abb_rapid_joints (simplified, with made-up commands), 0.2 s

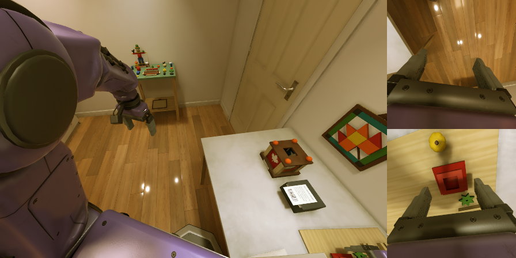R joints 158 40 -51 121 -16 -17 39, 243 -535 76, 0 0 -100, 97 24 0, 88. L joints 170 -18 -24 121 44 -70 -16, 401 330 329, 0 0 -100, 0 100 0, 94. Torso joints 799. Base. Camera 125 24 714, 65 20 -74, 30 -95 0
T_ROB_R: MoveAbsJ [158.3,40.0,-50.9,121.2,-15.7,-17.5,38.6], v10, fine, tool0;
T_ROB_R: g_MoveTo 87.7;
T_ROB_L: MoveAbsJ [169.7,-18.5,-24.2,120.6,43.8,-70.1,-15.7], v10, fine, tool0;
T_ROB_L: g_MoveTo 94.0;
Set_torso [798.6];
Set_base [0.0,0.0,0.0];

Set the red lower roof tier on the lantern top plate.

T_ROB_R: MoveAbsJ [152.6,44.0,-47.8,118.5,-17.5,-13.7,37.5], v150, fine, tool0;
Set_base [0.1,0.0,0.0];
